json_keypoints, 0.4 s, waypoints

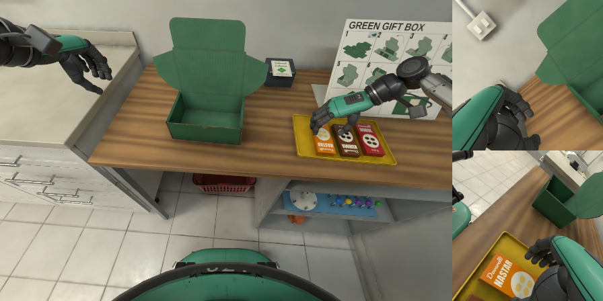R 494 -327 57, -1 0 -100, 11 99 0, 63, tips 15 8 124, 21 86 125, 4 86 125, -13 87 122, -28 88 109. L 497 296 232, 22 -3 -98, -96 15 -22, 29, tips 15 -25 124, 21 -68 126, 4 -69 125, -12 -70 122, -27 -71 109. Base. Head 0 49. Camera 124 1 480, 57 0 -82, 0 -100 0
{"right": {"points": [495.0, -326.2, 176.8, 489.6, -367.9, 57.0, 498.8, -285.2, 56.7], "thumb": [14.8, 7.7, 124.2], "index": [21.0, 85.8, 125.2], "middle": [4.0, 85.9, 125.1], "ring": [-12.8, 87.0, 121.7], "little": [-27.8, 88.4, 109.0]}, "left": {"points": [470.4, 300.7, 349.3, 473.3, 300.1, 226.9, 520.1, 292.9, 237.7], "thumb": [15.1, -25.3, 124.3], "index": [20.9, -68.3, 125.6], "middle": [3.6, -69.3, 125.4], "ring": [-12.3, -69.7, 121.7], "little": [-27.5, -71.2, 109.3]}, "base": [0.0, 0.0, 0.000], "head": [-0.001, 0.850]}

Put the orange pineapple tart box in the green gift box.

{"right": {"points": [495.7, -327.6, 141.5, 490.6, -369.3, 21.6, 499.8, -286.7, 21.3], "thumb": [14.9, 7.4, 124.2], "index": [21.1, 85.5, 125.1], "middle": [4.0, 85.7, 125.1], "ring": [-12.9, 86.9, 121.7]}, "left": {"points": [470.6, 299.7, 349.5, 473.3, 299.2, 227.0, 520.3, 292.0, 237.8], "thumb": [14.9, -25.6, 124.1], "index": [20.9, -68.6, 125.7], "middle": [3.6, -69.4, 125.3], "ring": [-12.3, -70.2, 121.7], "little": [-27.4, -71.1, 109.3]}}
